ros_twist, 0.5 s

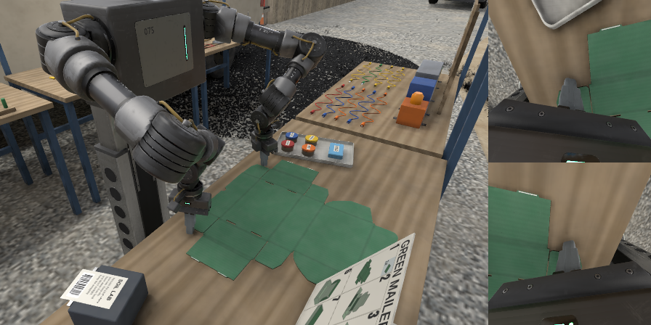R 318 -185 813, 0 -11 -99, -92 -38 5, 0. L 336 250 813, 0 11 -99, 89 -46 -5, 0. Base. Camera 784 -698 1483, -42 73 -54, 86 50 2

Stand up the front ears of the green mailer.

right_twist: {linear: {x: 0.000, y: 0.021, z: 0.068}, angular: {x: 0.10, y: -0.01, z: -0.04}}
right_gripper: {position: 0.000}
left_twist: {linear: {x: -0.002, y: -0.021, z: 0.066}, angular: {x: -0.11, y: 0.00, z: 0.05}}
left_gripper: {position: 0.000}
cmd_vel: {linear: {x: 0.000, y: 0.000}, angular: {z: 0.000}}
